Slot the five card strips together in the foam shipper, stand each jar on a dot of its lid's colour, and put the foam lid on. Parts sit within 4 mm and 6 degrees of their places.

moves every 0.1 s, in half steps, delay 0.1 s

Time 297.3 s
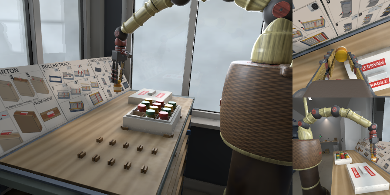C514 R460551579492600506560500580040e542437520

R525450432
R530470411
R536486396
R540492394500502498500
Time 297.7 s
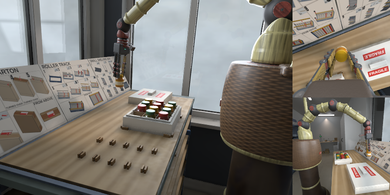C514 R465543564492600506560500580040e545419513

R540494394498506498500
R538496394498512498500
R538496396498516498500
R540496396498518500500
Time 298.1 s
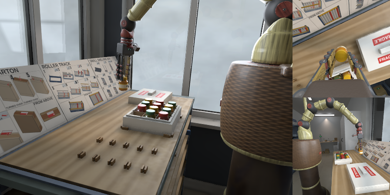C514 R473543541493600506565500576040e549407501

R540494396498520500500
R540496396500522498500
R539496398500524498500
R539496398498524500500
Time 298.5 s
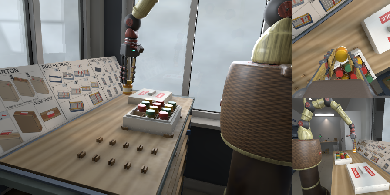C514 R480543522494600507574500567040e552398489

R541496398498522500500
R541496398498520498500
R541496398498518498500
R539498400498516500500
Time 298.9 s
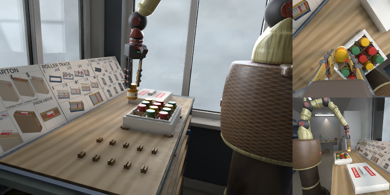C514 R488543499495600508584500554040e556393477

R534512413498512500500
R529524429498508500500
R517534459
R506534485
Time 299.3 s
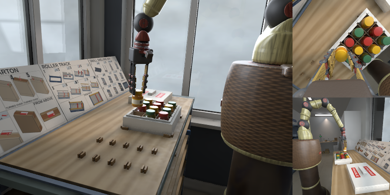C514 R495547479496600508589500546040e557391467

R504522499
R504504501500500500500
hold
hold
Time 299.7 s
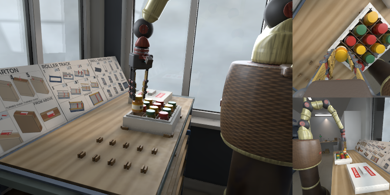C514 R495551478496600508589500546040e555394466

hold
hold
R501498504
hold
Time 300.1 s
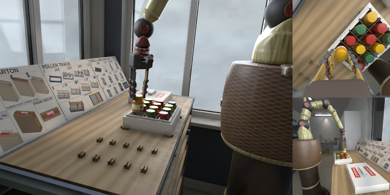C514 R495551478496600508589500546040e555394466

R503496504
hold
hold
hold
R502510500
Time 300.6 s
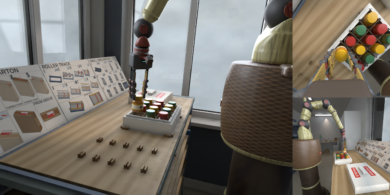C514 R495551479496600508589500546040e555394466

R504524501
R504534501
R504538501
R504542499
